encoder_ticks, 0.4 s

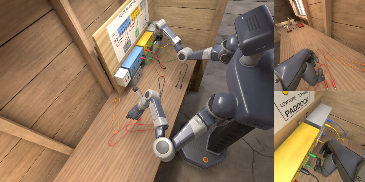R joints 14 70 16 46 -26 -89 69, 678 -441 212, 34 30 -89, 5 -95 -30, 10, tips 17 29 106, 18 65 108, 7 43 74, -10 40 66, -22 39 59. L joints 51 82 -94 103 37 -93 135, 555 279 179, 42 -13 -90, -29 -96 0, 11, tips 17 -29 107, 17 -65 108, 6 -43 74, -10 -41 66, -22 -39 59. Torso joints 637. Base. Camera 204 593 1047, 37 -46 -81, -89 -43 -16
2204,2842,2231,2575,1750,1034,2829,10,17,29,106,18,65,108,7,43,74,-10,40,66,-22,39,59,2624,2981,980,3222,2472,994,3581,11,17,-29,107,17,-65,108,6,-43,74,-10,-41,66,-22,-39,59,637,0,0,2048

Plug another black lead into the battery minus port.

2121,2672,2219,2942,1752,887,2769,10,18,29,106,17,66,108,7,44,73,-10,40,66,-21,39,58,2624,2981,981,3222,2472,994,3581,10,17,-29,107,17,-66,108,6,-43,73,-10,-41,66,-21,-40,58,637,0,0,2048
